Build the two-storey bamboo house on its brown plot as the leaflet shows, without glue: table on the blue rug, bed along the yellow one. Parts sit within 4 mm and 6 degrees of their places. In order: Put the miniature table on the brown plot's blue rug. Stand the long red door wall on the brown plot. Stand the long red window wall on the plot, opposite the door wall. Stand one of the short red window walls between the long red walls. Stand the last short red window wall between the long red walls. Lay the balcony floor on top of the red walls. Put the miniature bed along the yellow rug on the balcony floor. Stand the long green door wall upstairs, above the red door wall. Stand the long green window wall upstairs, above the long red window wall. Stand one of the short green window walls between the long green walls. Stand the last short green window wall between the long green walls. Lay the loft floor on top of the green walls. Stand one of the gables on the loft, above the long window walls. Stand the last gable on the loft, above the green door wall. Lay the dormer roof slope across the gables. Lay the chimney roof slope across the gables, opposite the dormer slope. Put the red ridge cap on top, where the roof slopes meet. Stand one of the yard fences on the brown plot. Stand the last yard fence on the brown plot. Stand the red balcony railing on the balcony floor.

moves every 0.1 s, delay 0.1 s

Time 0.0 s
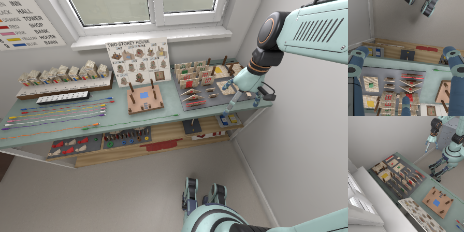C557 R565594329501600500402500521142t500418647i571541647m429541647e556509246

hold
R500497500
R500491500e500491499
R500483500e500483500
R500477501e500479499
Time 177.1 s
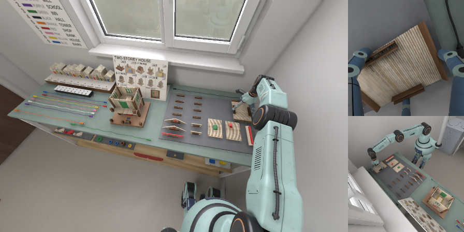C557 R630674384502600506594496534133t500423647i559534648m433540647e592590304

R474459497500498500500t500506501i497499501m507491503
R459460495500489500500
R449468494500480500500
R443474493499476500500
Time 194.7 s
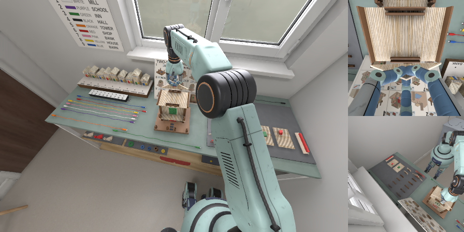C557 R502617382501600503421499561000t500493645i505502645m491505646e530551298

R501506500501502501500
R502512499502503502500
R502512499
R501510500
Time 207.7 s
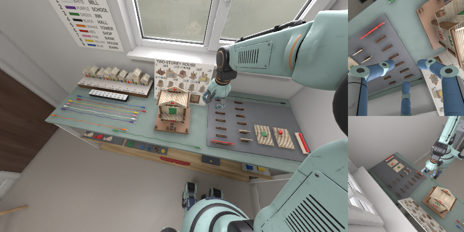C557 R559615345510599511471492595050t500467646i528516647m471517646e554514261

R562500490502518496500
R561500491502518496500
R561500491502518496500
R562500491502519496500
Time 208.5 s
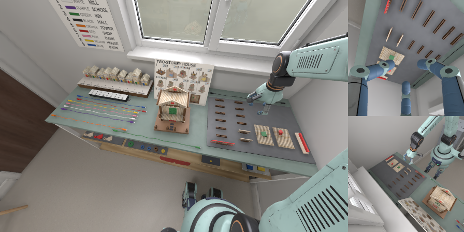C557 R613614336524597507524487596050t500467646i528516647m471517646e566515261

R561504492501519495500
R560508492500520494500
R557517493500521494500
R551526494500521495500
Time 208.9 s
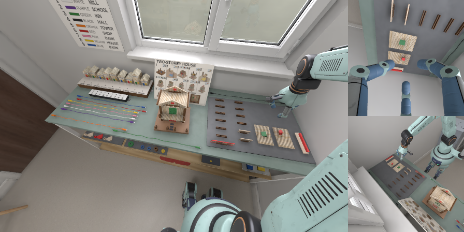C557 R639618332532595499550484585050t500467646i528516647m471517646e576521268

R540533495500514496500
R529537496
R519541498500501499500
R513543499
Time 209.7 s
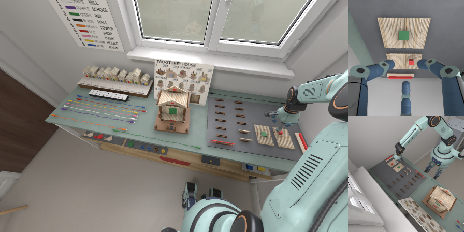C557 R655653330534594495560483578050t500467646i528516647m471517646e591539281

R499536500
R499527500
R499515500
hold
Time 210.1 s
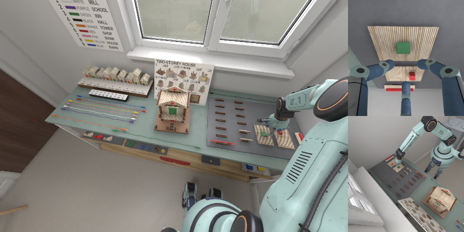C557 R655665330534594495560483578050t500467646i528516647m471517646e594546285

hold
hold
hold
R501506498
R501513497500501500500
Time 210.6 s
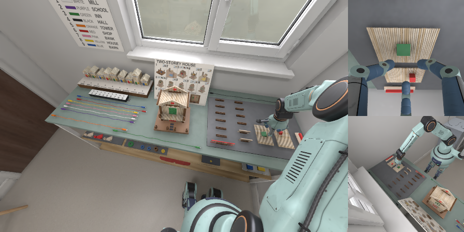C557 R655666330534594495560482578050t500467646i528516647m471517646e594546285

R501518497
R500519498500501500500
R500517498
R500514499
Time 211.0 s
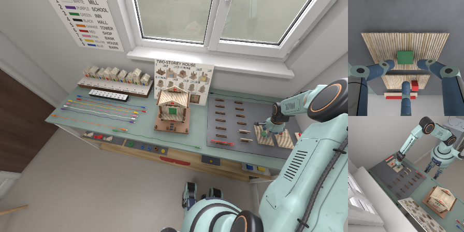C557 R655674329534594494561482577050t500467646i528516647m471517646e596551287

R500507500
R500503500
R500503500t500511500i490494500m510494500
hold
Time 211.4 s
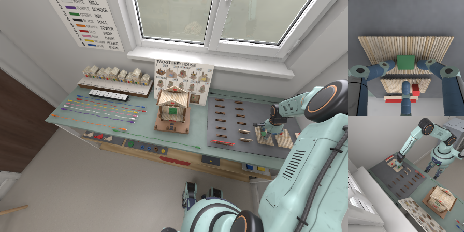C557 R655675329534594494561483577045t500470646i526515647m473515647e597552288

Rt500510500m510495500
Rt500501499i497497498m504498498
Rt500505497i492494495m506496496
Rt500508496i488491493m509495494
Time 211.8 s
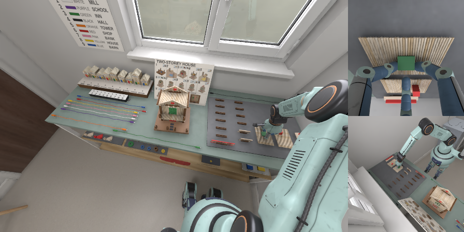C557 R655675329534594494561483577029t500476646i520513646m483510645e597552288

Ri489492494
Rt500509497i488490495m506497498
Rm502498500
Ri489489494m501499500
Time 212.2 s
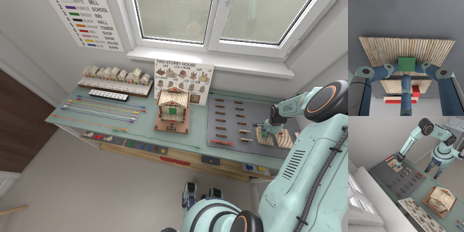C557 R655676329534594494561483577021t500477645i518514646m491505641e597552288

hold
R500494500
R500484500
R501468500t500507498i494489496m498501501
R501452500t500504499i499491498m494503503
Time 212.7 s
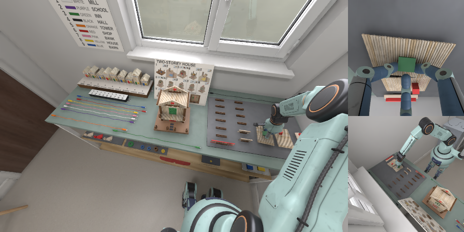C557 R655671329534594494561482577021t500477646i517514645m491505641e595547285

R500442500i500491499m494504503
R500438500
R499437501t500506497i496492497m500501500
R498437501t500507497i493492496m502499499
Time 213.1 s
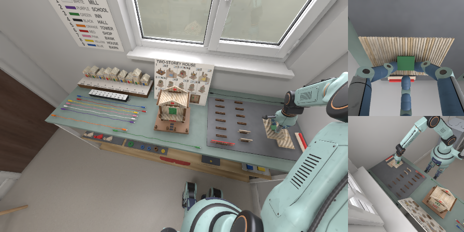C557 R655646329534594495561482577027t500476646i520512647m486509644e589534277

R491438503t500508497i491491495m503498498
R482442505t500509497i490491495m504497498
R472450507499492501500t500510496i489490494m504497498
R464461509500479504500i490489494
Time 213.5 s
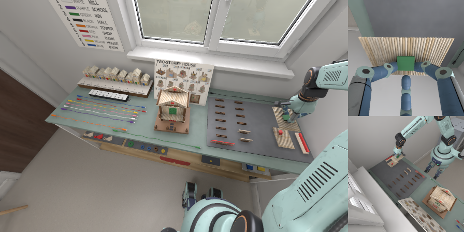C557 R649620330534594495560482578024t500476646i519513646m489506642e579523269

R457472510500469506500i491488494
R450481511499465506500
R444489513498463506500
R440496515498464506500
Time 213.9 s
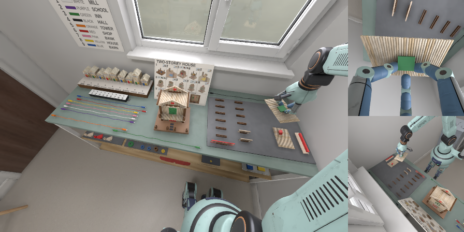C557 R629608335526596508520486597022t500476646i518513646m491505641e570516260

R439500515497465506500
R438500515496466506500i492487495
R439500516496466505500
R439501516496466505500
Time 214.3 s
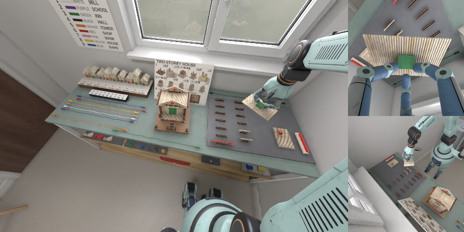C557 R603608342513598514470491595022t500476646i518513646m491505641e564514258

R438501516495466504500
R438501516495466503500
R438501516495466503500
R438501516494466502500
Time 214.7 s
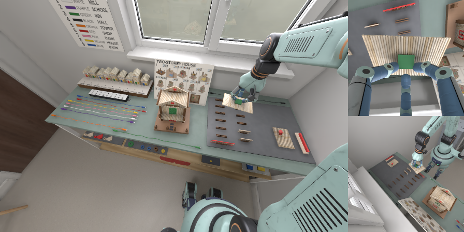C557 R576608348503599510428495569022t500476646i519513646m491505641e559515263

R437501516494465501500
R437501516494466501500
R437501516495466500500t499510496i492486494
R438501516495466499500
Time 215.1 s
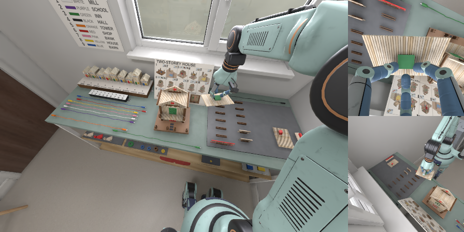C557 R549608355499600501403499525022t500476646i519513646m491505641e552521272

R438501516495466498500
R438501516496466498500
R437501515496466497500
R438502514496465496500
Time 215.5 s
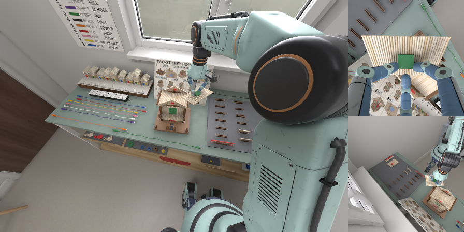C557 R522608362504600495404503473022t500476646i519512646m491505641e539531284

R441504514497464496500
R446506513498463495500
R452509512499468495500
R457514511500479497500
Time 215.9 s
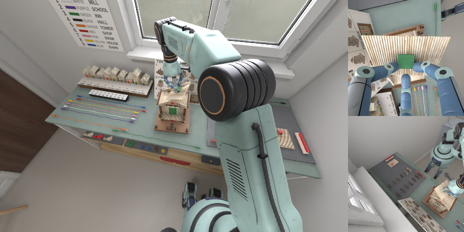C557 R497609368515599495432507427022t500476646i519512646m491505641e522547293

R467518509500489499500
R480521506
R491517503t499508497i495488496m498501501
R497508501t499505499i498492498m494504503
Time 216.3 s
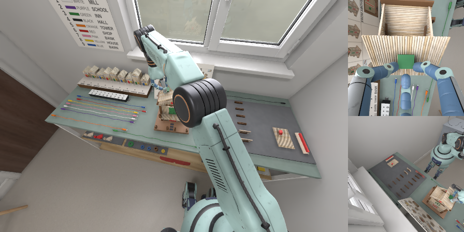C557 R485617371518598497443508418022t500476646i519512646m491505641e515558296

Rt500504499i498494499m493504504
Rm495503502
Ri496495498
R499502501500501498500
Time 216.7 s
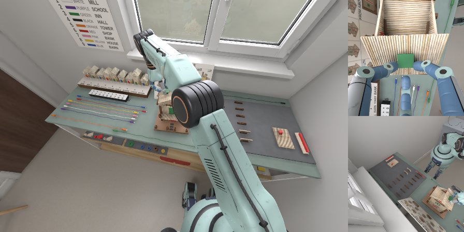C557 R485618371518598497443508418028t500476646i521512647m485509644e515558296

R497505502500503495500
R496508502500505494500
R496509501500505494500i495494497m501500500
R498508500500503496500i496495497
